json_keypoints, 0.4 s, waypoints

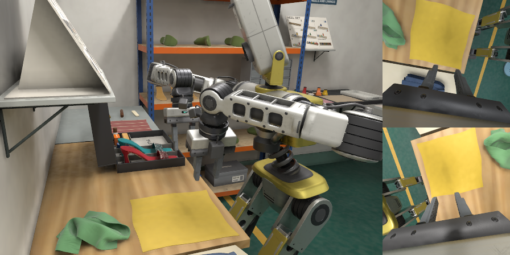R 344 -16 184, 3 22 -98, 99 -13 0, 41. L 370 189 185, -3 -22 -98, -99 13 0, 41. Base. Camera 710 824 531, -40 -87 -30, -91 41 2
{"right": {"points": [340.4, -41.8, 301.2, 314.0, -12.0, 184.0, 374.4, -20.0, 184.2]}, "left": {"points": [373.1, 215.2, 301.6, 339.6, 193.2, 184.5, 400.0, 185.2, 184.6]}, "base": [0.0, 0.0, 0.000]}

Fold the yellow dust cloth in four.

{"right": {"points": [380.2, -50.8, 157.1, 353.7, -21.0, 39.9, 414.1, -28.9, 40.1]}, "left": {"points": [415.1, 203.7, 157.4, 381.6, 181.8, 40.2, 442.0, 173.8, 40.3]}, "base": [0.1, 0.0, 0.000]}
